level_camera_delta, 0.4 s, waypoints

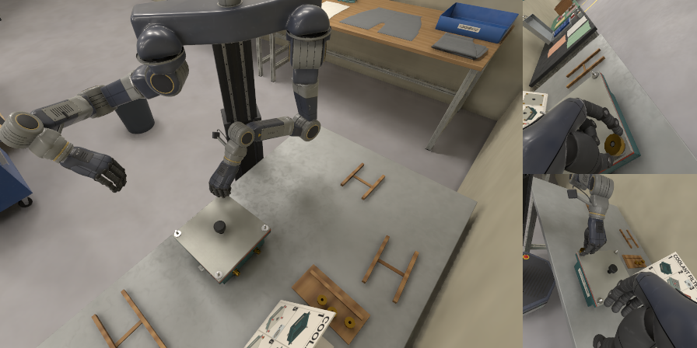R -469 595 498, -1 100 0, 100 1 -4, 40, tips 15 19 124, 21 74 126, 4 74 125, -13 75 122, -28 76 109. L -182 790 590, 0 100 0, 65 0 76, 4, tips 0 -35 124, 30 -63 125, 7 -45 70, -10 -42 63, -22 -41 56. Base. Camera 916, -4 76 65, 100 5 0

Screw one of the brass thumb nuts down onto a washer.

R500500500500499500501t500500500i500499500m500500500r500500500l500500500 L501499500500500500514t508511500i491491499m500500499r500500499l501500499 B500500500
